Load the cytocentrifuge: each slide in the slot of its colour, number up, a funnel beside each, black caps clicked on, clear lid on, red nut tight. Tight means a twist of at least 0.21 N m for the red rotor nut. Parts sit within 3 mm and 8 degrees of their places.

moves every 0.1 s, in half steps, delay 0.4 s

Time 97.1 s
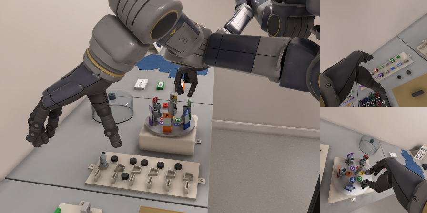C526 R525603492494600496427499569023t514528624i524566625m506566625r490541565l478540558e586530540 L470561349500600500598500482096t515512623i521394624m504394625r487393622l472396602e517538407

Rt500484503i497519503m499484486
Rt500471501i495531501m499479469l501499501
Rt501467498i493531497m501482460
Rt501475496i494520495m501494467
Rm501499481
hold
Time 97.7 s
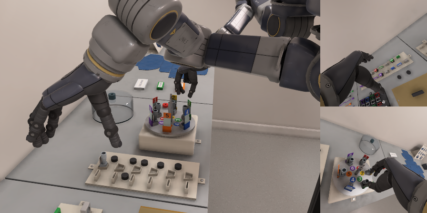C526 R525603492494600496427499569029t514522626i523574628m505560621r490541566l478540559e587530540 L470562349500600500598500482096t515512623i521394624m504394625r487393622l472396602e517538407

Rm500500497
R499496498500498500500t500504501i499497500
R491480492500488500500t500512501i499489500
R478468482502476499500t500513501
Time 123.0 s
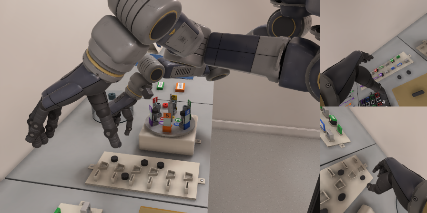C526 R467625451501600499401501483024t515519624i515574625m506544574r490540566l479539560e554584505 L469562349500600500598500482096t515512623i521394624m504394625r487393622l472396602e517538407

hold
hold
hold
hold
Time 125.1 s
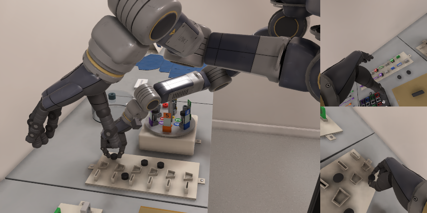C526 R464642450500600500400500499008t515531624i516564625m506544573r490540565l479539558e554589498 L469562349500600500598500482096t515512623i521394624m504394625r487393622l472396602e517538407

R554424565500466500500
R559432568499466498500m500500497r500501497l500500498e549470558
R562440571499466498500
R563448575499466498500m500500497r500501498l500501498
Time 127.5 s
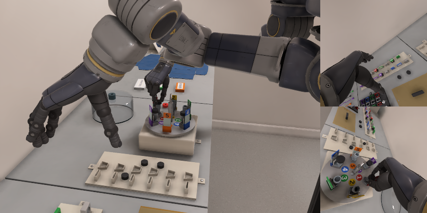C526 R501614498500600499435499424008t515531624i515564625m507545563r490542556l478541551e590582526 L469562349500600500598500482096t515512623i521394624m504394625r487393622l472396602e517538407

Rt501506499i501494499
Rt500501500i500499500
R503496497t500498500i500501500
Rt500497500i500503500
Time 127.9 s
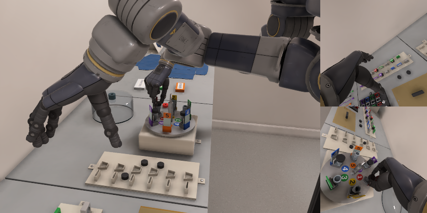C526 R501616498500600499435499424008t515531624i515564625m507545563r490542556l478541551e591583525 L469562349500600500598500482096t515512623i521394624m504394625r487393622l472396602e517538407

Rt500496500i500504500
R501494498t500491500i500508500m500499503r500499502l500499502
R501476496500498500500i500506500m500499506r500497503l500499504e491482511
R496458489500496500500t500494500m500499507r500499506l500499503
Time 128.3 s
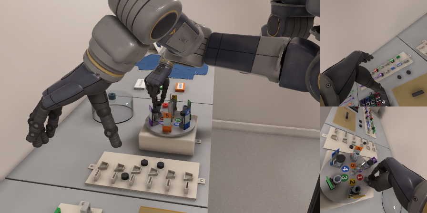C526 R501616498500600499435499424011t515529624i515566625m507545563r490542556l478541551e591583525 L469562349500600500598500482096t515512623i521394624m504394625r487393622l472396602e517538407

R486454462500492500500m500500506l501499505
R477460434500486500500i500501500m500500505r500499503
R469476411502484499500t500499500r500500502l501499504
R462494399502482499500r500500502l500500502e426486489
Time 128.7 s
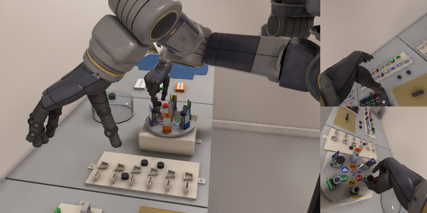C526 R501612497500600499436499423022t515521624i515573625m507544568r490540559l478540554e590581526 L469561349500600500598500482096t515512623i521394624m504394625r487393622l472396602e517538407

R461508393500482500500r500500502e425490479
R461518395498482501500r500500502e426496470
R464528398500482500500e428500464
R466534402501482502500e430502457
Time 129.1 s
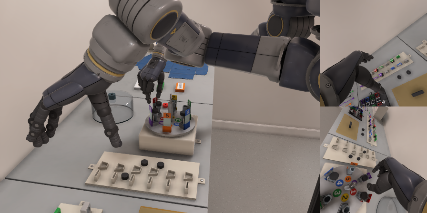C526 R496606482500600500444500417024t515520624i515574625m507544574r490540563l479539559e580577527 L470562349500600500598500482096t515512623i521394624m504394625r487393622l472396602e517538407

R464538404501482502500e435504451
R465546406499482502500e437504444
R468556409498482501500e442506440
R470564415500482500500
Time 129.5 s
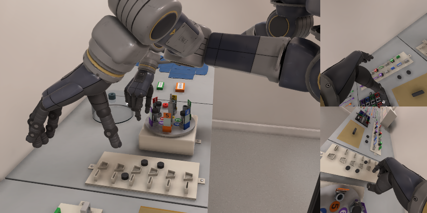C526 R487611459501600500457501410024t515519624i515574625m507544574r490540565l479539559e563576521 L469562349500600500598500482096t515512623i521394624m504394625r487393622l472396602e517538407

R474574429501484502500
R480580441499484502500
R489574464499486502500
R497560484501490502500
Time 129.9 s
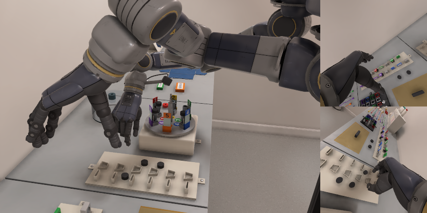C526 R480622439501600500470500405024t515519624i515574625m507544574r490540565l479539559e550576509 L469562349500600500598500482096t515512623i521394624m504394625r487393622l472396602e517538407

R501532498
R502510501
hold
hold
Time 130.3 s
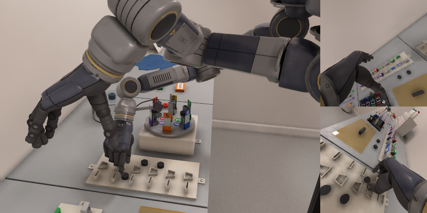C526 R476639428501600500481500402024t515519624i515574625m507544574r490540565l479539559e543580495 L469562349500600500598500482096t515512623i521394624m504394625r487393622l472396602e517538407

hold
hold
R502508499t500505500i500495500
R502518501
R502518501t500505500i500495500
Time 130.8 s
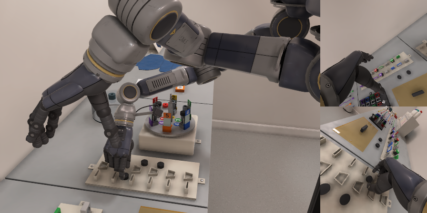C526 R476641428500600500482500402024t515519624i515574625m507544574r490540565l479539559e543581493 L469562349500600500598500482096t515512623i521394624m504394625r487393622l472396602e517538407

R502512501t500504500i500495500
R502506499t500504500i500495500
Rt500504500i500495500
Rt500504500i500495500
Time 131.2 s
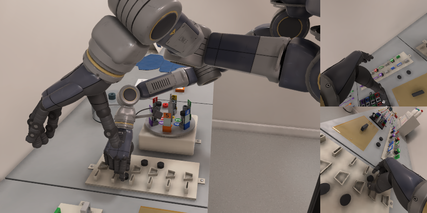C526 R475644428500600500482500402018t515523624i515570625m507544574r490540565l479539559e543582492 L469562349500600500598500482096t515512623i521394624m504394625r487393622l472396602e517538407

Rt500505500i500495500
Rt500502499i500497499
R502494501t501507498i501493498m500500499r500501499l500500499e494492502
R503482503500498500500t501511496i502489496m500500497r500500497l501500497e494488508
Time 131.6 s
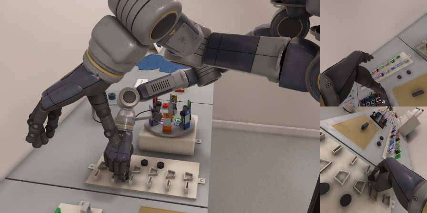C526 R475645428500600500482500402011t515528624i515565626m507544574r490540565l479539559e543582491 L469562349500600500598500482096t515512623i521394624m504394625r487393622l472396602e517538407

R506464505t501513496i502488496e496486514
R515444514500494500500t501513497i502487496m500500497r500500497
R528430529500488500500m500500497r500500497l500500498
R539422545500486500500t501511497i501489497m500500497l500500498
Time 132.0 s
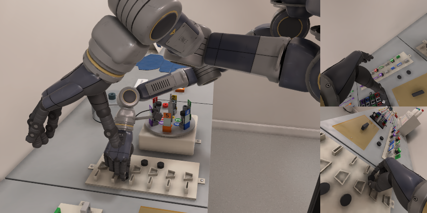C526 R475645428500600500482500402010t515529624i515563625m507544573r490540565l479539559e543582492 L469562349500600500598500482096t515512623i521394624m504394625r487393622l472396602e517538407

R547420557500486500500t501513497i501488497m500500497r500500497l500500498
R553422563499486498500m500500497r500500497l500501498e530480558
R558426566499484498500i502488496m500500497l500501498e532478555
R559430568499484498500i502487496m500500497r499501498l500501498e534482550
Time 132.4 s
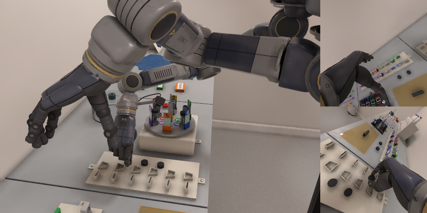C526 R479632432500600500488500401009t515530624i516563625m507544569r491540561l479540556e544579498 L469562349500600500598500482096t515512623i521394624m504394625r487393622l472396602e517538407

R559434570499484498500e538482547
R562438573499484498500i502488496m500501498l500501498e541482544
R563440575499484498500r500501499e542482541
R565446576500484500500e545484538
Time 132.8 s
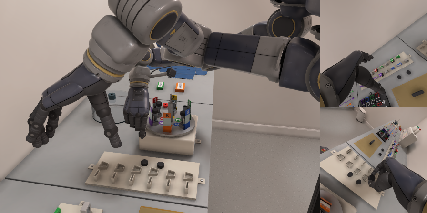C526 R490615447499600500499500400008t515530624i515563625m507544566r491540558l479540553e551575511 L469562349500600500598500482096t515512623i521394624m504394625r487393622l472396602e517538407

R566452578502484499500e549486535
R569460581501484498500r500502499e553482536
R569472581499484498500e562464544
R569494581499484498500e570454545
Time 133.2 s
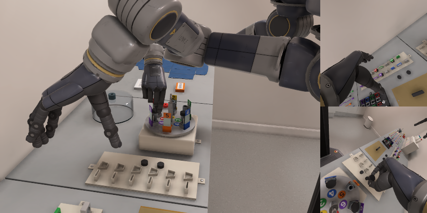C526 R503602463500600500511500401009t515530624i516563625m507545563r490541557l478541551e561572521 L469562349500600500598500482096t515512623i521394624m504394625r487393622l472396602e517538407

R563520577499484498500e569458535
R548548554499486498500e552478520
R529568533500488500500e532508503
R513566515502492499500t500511497i501490497e513522494
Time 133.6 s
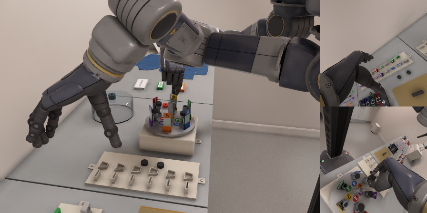C526 R517595481499600500523500403009t515530624i516563625m507545563r490543556l478542551e574567531 L469562349500600500598500482096t515512623i521394624m504394625r487393622l472396602e517538407

R505548503502496499500t501512496i502489496e502518493
R501524498t501511497i502490497
Rt501506498i501493498
R503500497500500500500t500505499i500495499m500500501r500500501l500500501
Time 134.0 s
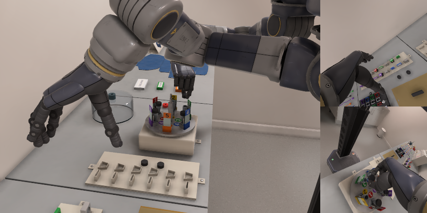C526 R526607493500600499532499405009t515530624i516563625m507545563r490543556l478542551e586563536 L470561349500600500598500482096t515512623i521394624m504394625r487393622l472396602e517538407

R503498497r500499502l500500502
Rt501506499m500499502
hold
R499498498
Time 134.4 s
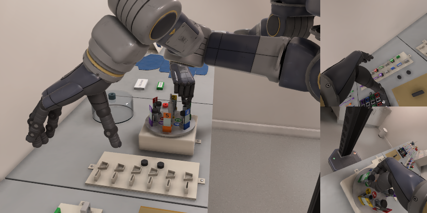C526 R526611493500600500533500406010t515529624i516563625m507545563r490543556l478542551e587566535 L469562349500600500598500482096t515512623i521394624m504394625r487393622l472396602e517538407

hold
R501498497
hold
R501498498
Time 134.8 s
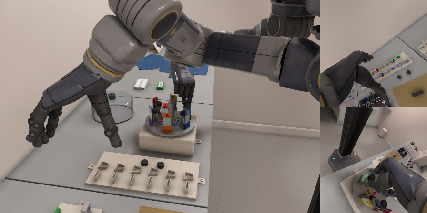C526 R526611493500600500533500406009t515529624i515564625m507544565r490542558l478542552e587566535 L469562349500600500598500482096t515512623i521394624m504394625r487393622l472396602e517538407

hold
R501502498
R501508498
R503512497502500499500
R504512499
R501512498
R501512498
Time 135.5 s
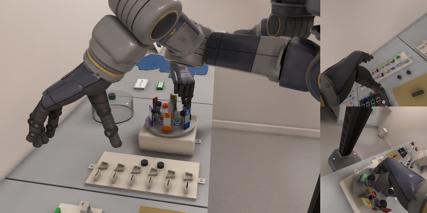C526 R526612493500600500533500406009t515529624i515564625m507544565r490542558l478542553e587566534 L469562349500600500598500482096t515512623i521394624m504394625r487393622l472396602e517538407

R501508498
hold
hold
Rt500504499i501495499m500500501r500500501l501499501
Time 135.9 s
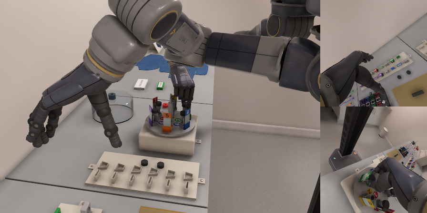C526 R526614493500600501533500406009t515529624i515564625m507544565r490542558l478542553e587567534 L469562349500600500598500482096t515512623i521394624m504394625r487393622l472396602e517538407

Rt500501500i500498500r500500501l500500501
R502496499t500499500i500501500m500500499r500500499l500501500
Rt500498500i500502500m500500499r500500499l500501499
Rt500497500i500503500
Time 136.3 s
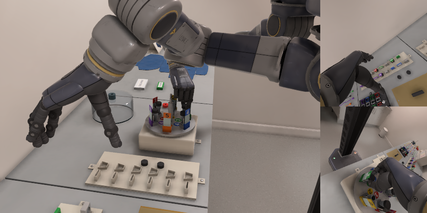C526 R526616493500600500533500406009t515529624i515564625m507544565r490542558l478542553e587568534 L469562349500600500598500482096t515512623i521394624m504394625r487393622l472396602e517538407

R503494497500498500500t500496500i500504500
R503474495500496500500t500492500i500508500m500499503r500498503l501498503
R500450492500494500500m499500506r500497504l500499503
R490430474500486500500m499500506r500499506l501497504e461464508
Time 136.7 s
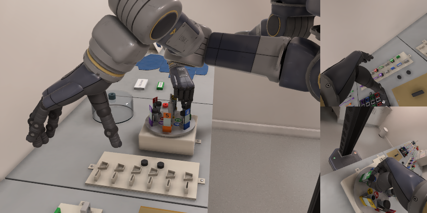C526 R526615493500600501533500406012t515528625i515565626m507544565r490542558l478542553e587568534 L469562349500600500598500482096t515512623i521394624m504394625r487393622l472396602e517538407

R478426448500478500500m500501506l501498503e433440508
R465448419500474500500m500500504r500501503l501499503e410444494
R455478401500474500500r500500502l500500502e396466474
R452508393500474500500r500500502e394494455
